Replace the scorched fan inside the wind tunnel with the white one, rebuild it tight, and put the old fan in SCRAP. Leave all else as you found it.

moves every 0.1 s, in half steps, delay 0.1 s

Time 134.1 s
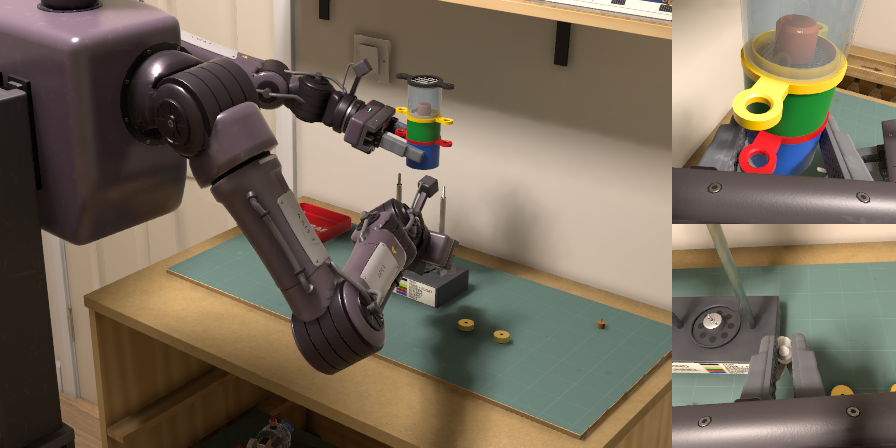C524 R543703669544558569585500447011e500665542 L542665692588531465463500407054e409613710

R458498566500484500500e501516558
R492500578500490500500e505516576
R515502573e507510577
R525502557e507506566
R518504538
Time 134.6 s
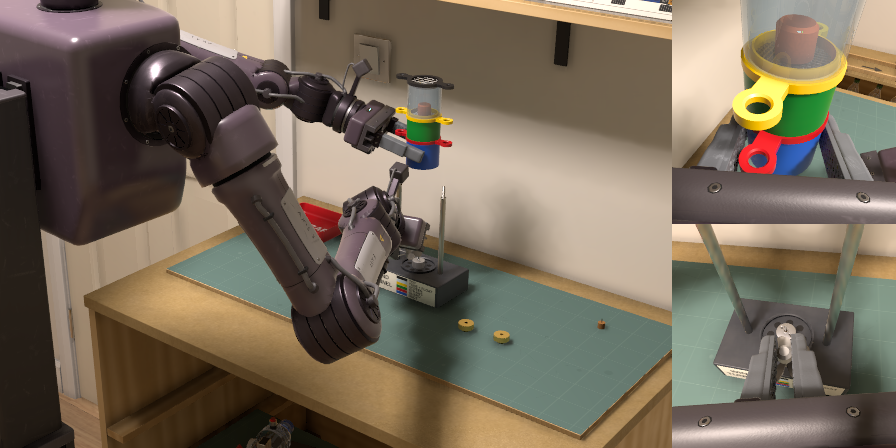C524 R536703685536558573590500456011e501668555 L542665692588531465463500407054e409613709

R512506527
R510506525
R509504518
hold
hold
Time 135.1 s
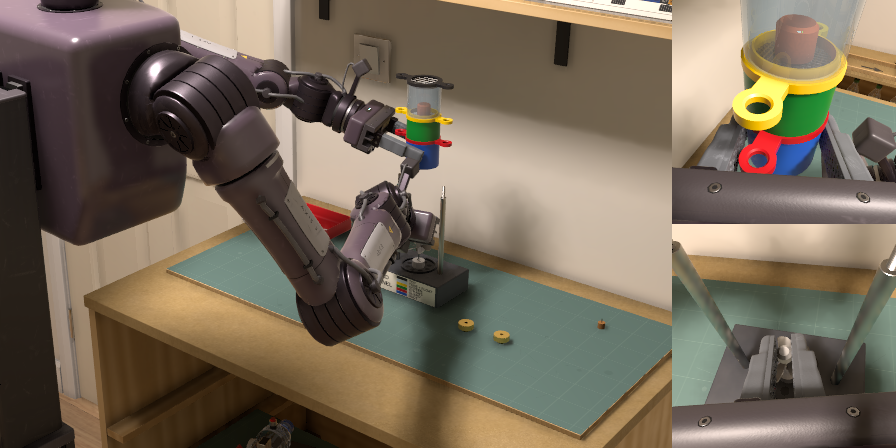C524 R540705694536558574590500457011e502669565 L542664692588531465463500407054e409613710

R499498497
hold
R499498497
R499500496
hold
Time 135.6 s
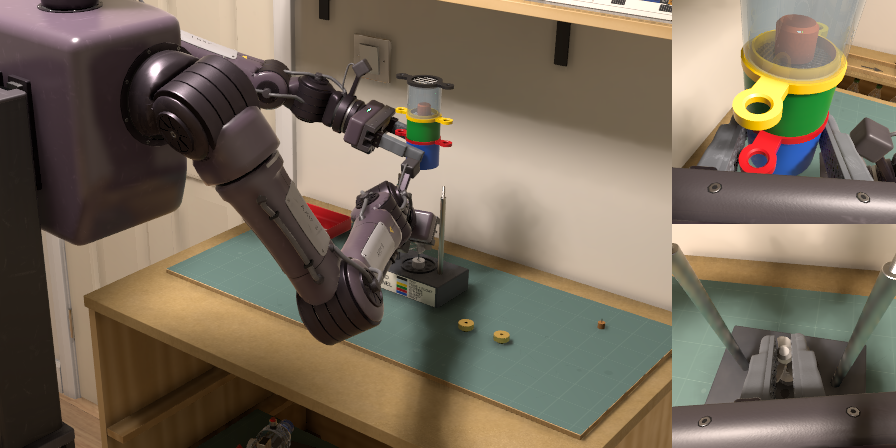C524 R541705694536558574590500457011e502669565 L542665692588531465463500407054e409613710

hold
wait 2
R499498497
R499498496
hold
hold
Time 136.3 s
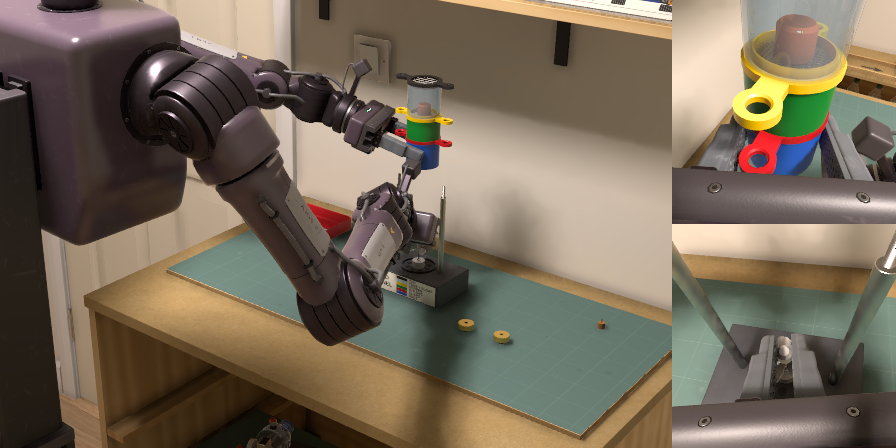C524 R541706694536558573590500456011e502668564 L542665692588531465463500407054e409613710

hold
R496500501
R496502501
R496502499
R498504499
R498506499
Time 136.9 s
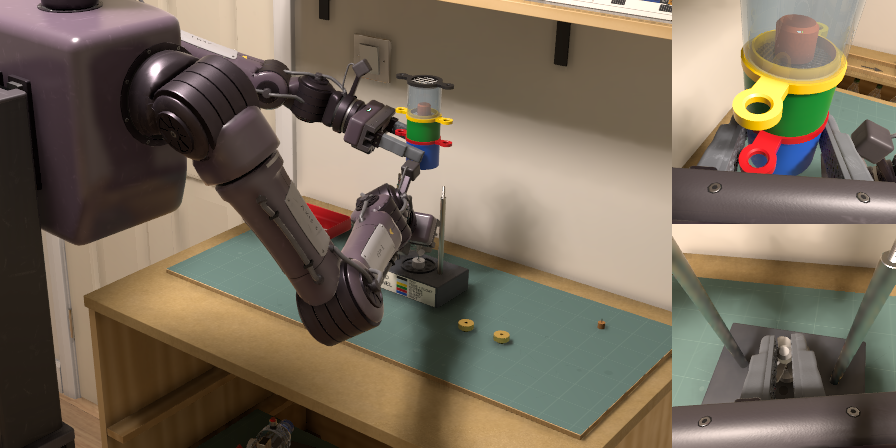C524 R541707694536558573590500456011e502669565 L542665692588531465463500407054e409613710

R498504499
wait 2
R497498497
hold
R497500497
R497508497497500501500
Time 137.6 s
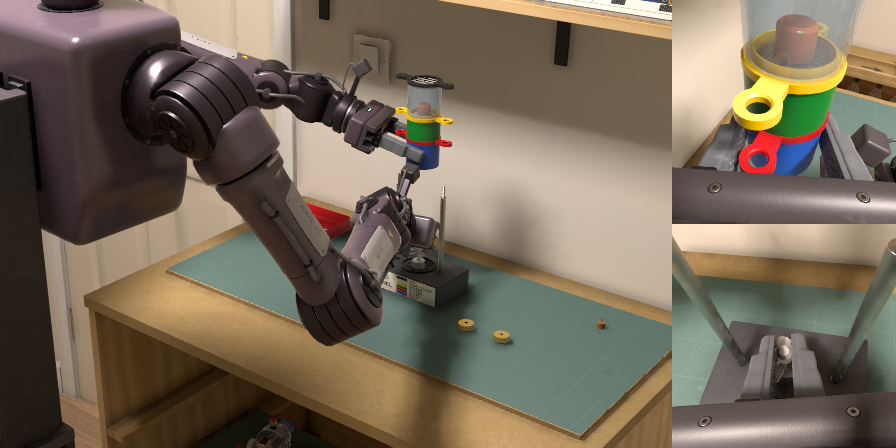C524 R541708694536558574590500456011e502669565 L542665692588531465463500407054e409613710

R497516497
R497520497497500501500
R497526497495500502500
R498536495492500504500
R498544495
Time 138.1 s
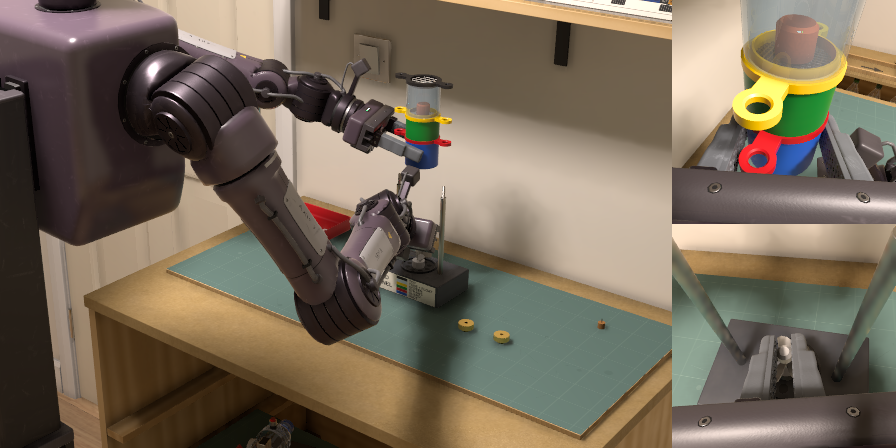C524 R541709694536558574590500456011e502669566 L542664691588531465463500407054e409613710

R498552495490500503500
R496560494488500504500
R496558494
R496554492
hold
hold
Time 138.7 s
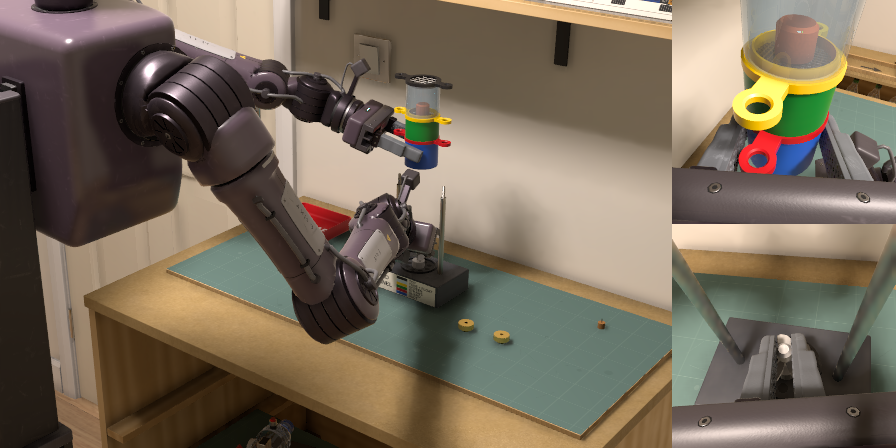C524 R541710694536557574590500456011e502669566 L542664691588531465463500407054e410613709

R496542494
R496532494490498503500e494504506
R496522494493498502500
R496510494496500501500
R498500495
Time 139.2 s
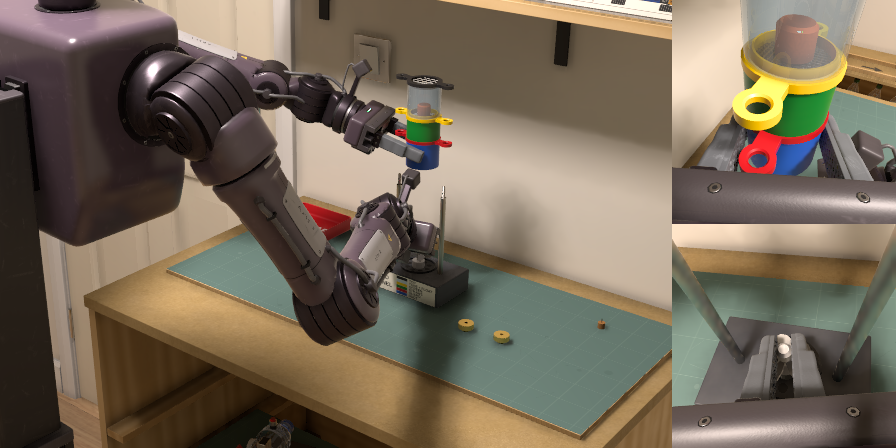C524 R541710694535558574590500457011e501669566 L542665692588531465463500407054e410613709

R497492497498500499500
R497490497
hold
hold
hold
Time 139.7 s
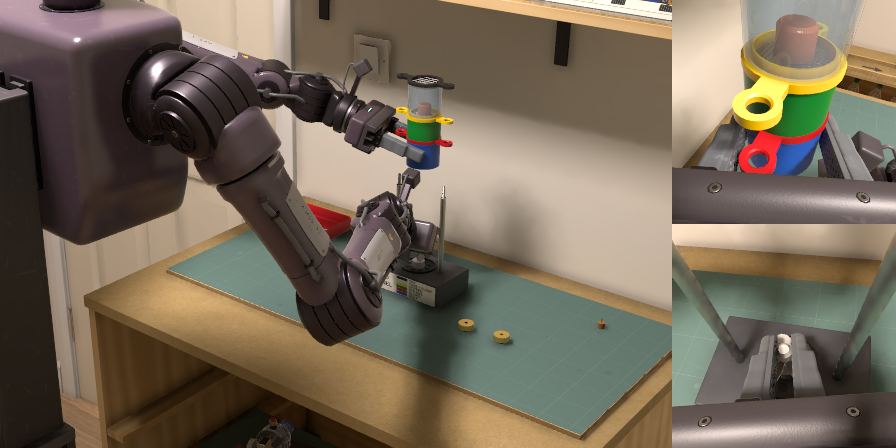C524 R541710694535558573590500457011e502669565 L542665692588531465463500407054e409613710

R497490497501500498515
hold
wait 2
R496496494500500500500
hold
R499498497
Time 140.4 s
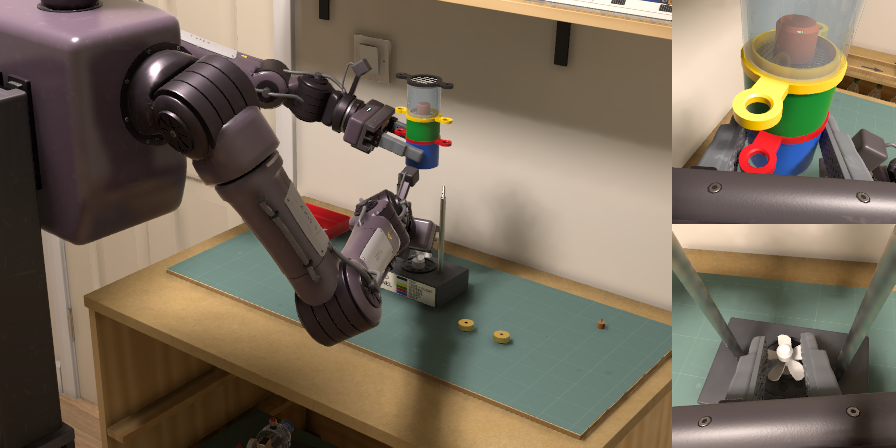C524 R540709694536558574590500456026e502669565 L542664692588531465463500407054e409613710

R491482484
R483466464
R475450443499504502500
R478444429500510506500e490500444
R503464431500528519500
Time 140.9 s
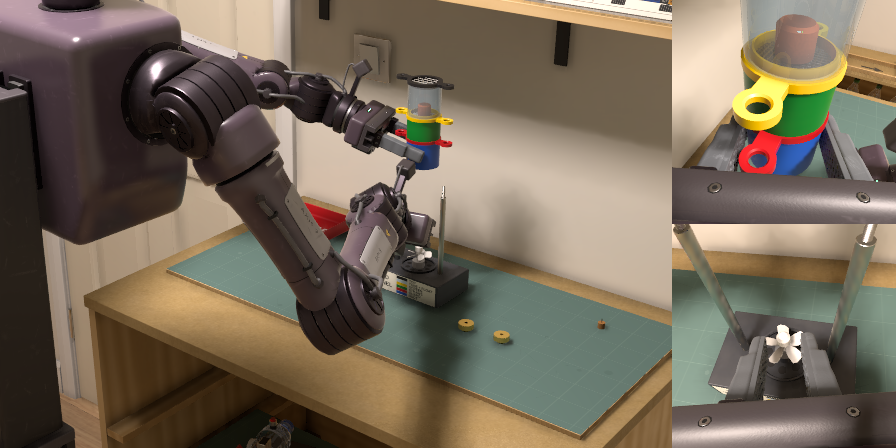C524 R538702686536558573589500455026e502668556 L542665692588531465463500407054e409613710

R527492440500548530500
R543508449498556535500
R548518453498560537500
R548520453498560537500e460524543
R547518451498560537500e458522553 L497500497
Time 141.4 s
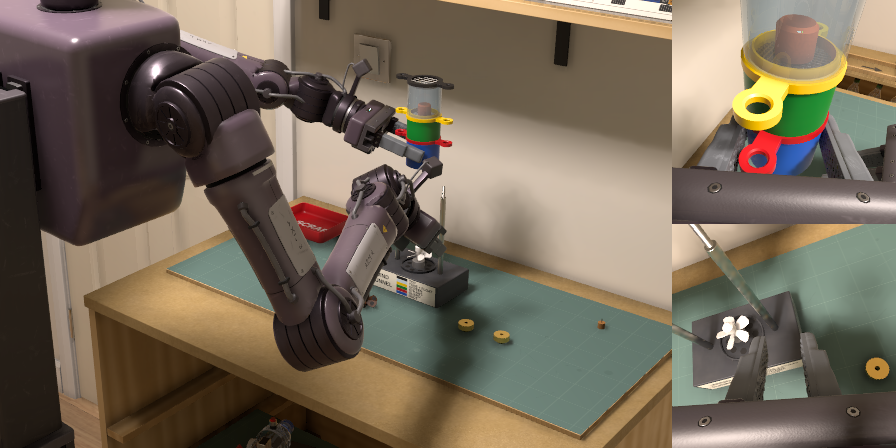C524 R545700670546570555560521423026e495672554 L542665692588531465463500407054e409613710

R545518450498560537500e469516559 L495514496
R545520450496558537514e479510567 L497530497
R545526450490554541500 L498538499
R546530448487552544500 L498538499
R544536447481546548500 L498540499
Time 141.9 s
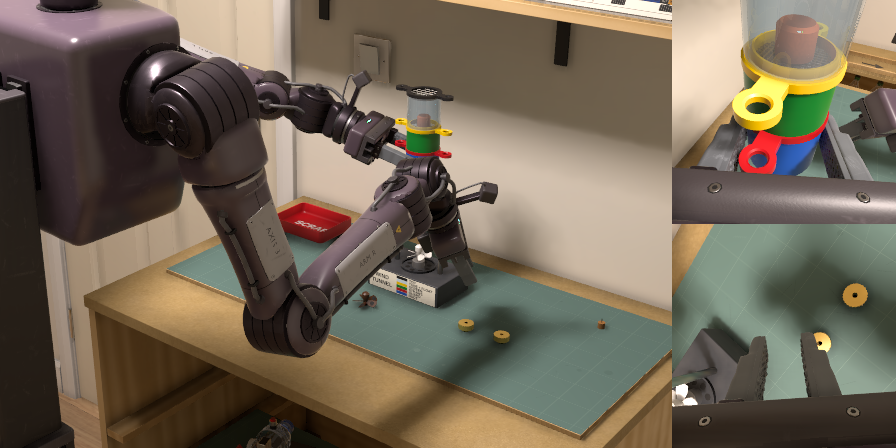C524 R559706656539589526500528404026e485676570 L542671692588531465463500407054e410616708

R540538446478538550500 L497540497
R530530455480530544500 L497536497
R523522466484522535500 L497530497
R512510479492512518500 L497516497
hold
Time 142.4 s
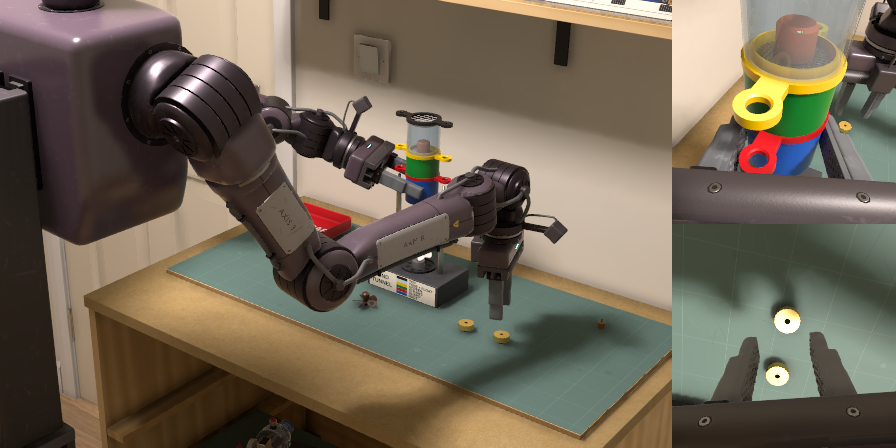C524 R569716644502600501460502408040e495668589 L542682692588531465463500407054e412623706

L494496500
hold
hold
hold
R500500500
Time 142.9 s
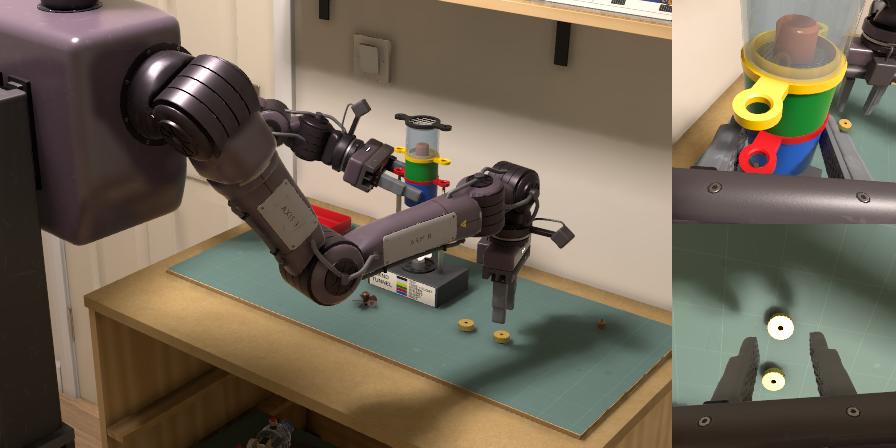C524 R569716643500600500459500409040e496667589 L542682692588531465463500407054e413623706

L498498499
R497498501 L498498499
hold
hold
L496498499
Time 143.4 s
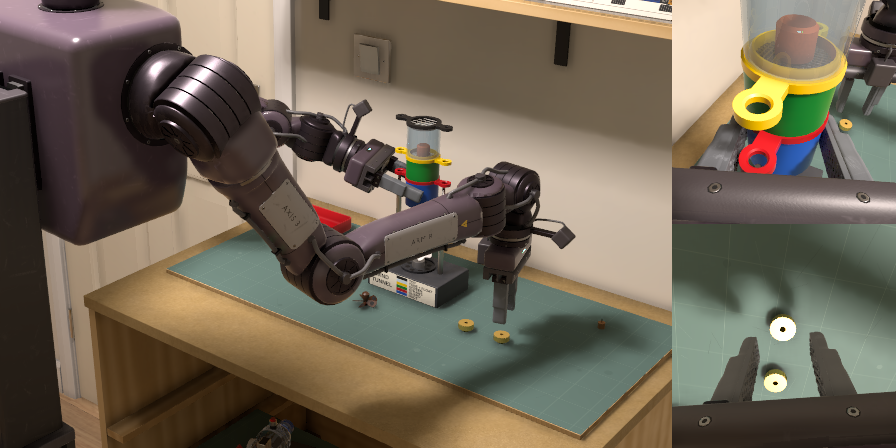C524 R570716644500600500459500409040e497667589 L542682692588531465463500407054e413623706

L496504499
L496516499
L496522499
L496518499
L496514499
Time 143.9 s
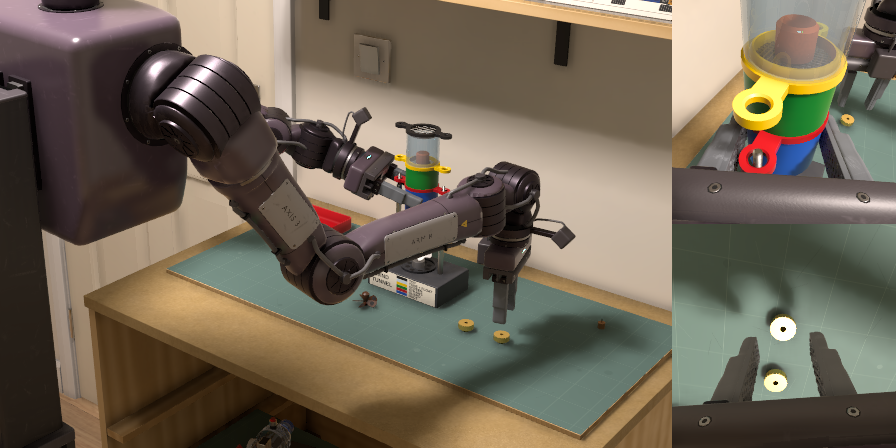C524 R570716644500600500459500409040e497667589 L542686692588531465463500407054e413626705

L497512497
L496506499
hold
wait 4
L496496499
L494496498
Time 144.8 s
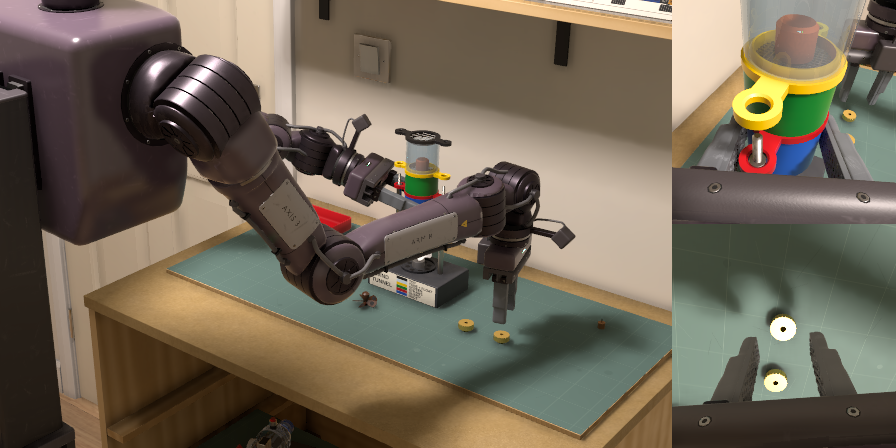C524 R570716644500600500459500409040e497667589 L542689692588531465463500407054e414627704

hold
hold
hold
L499510497
L498522499500498500500
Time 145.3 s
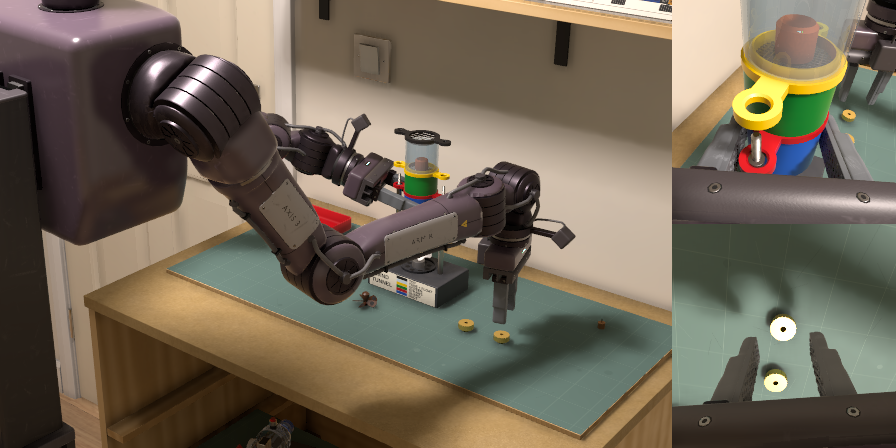C524 R570716644500600500459500409040e497667589 L542689692588531465463500407054e414627704

L496526499
L498526499
L499520497
L496516499
L496512499
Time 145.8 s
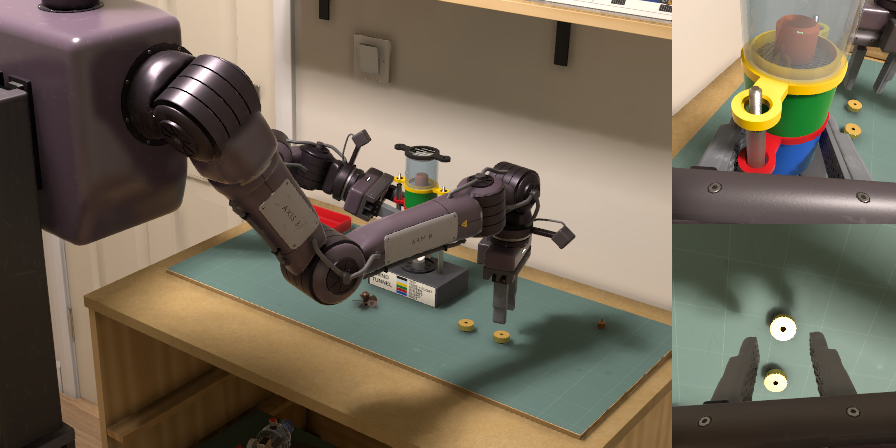C524 R570716644500600500459500409040e497667589 L542696692588531465464500407054e416632701

L496510499
hold
L496500499
hold
hold
L496512499
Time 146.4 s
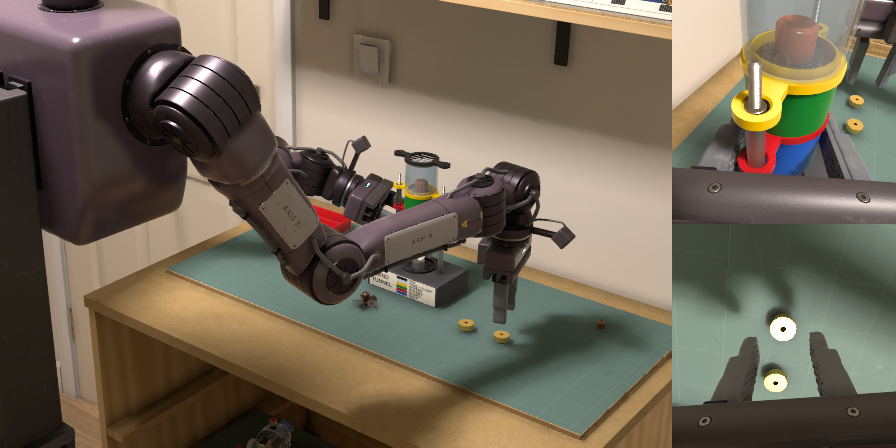C524 R570716644500600500459500409040e497667589 L542698692588531465464500407054e416634700

L498528499
L498532499
L496530499
L496522499
L496514499
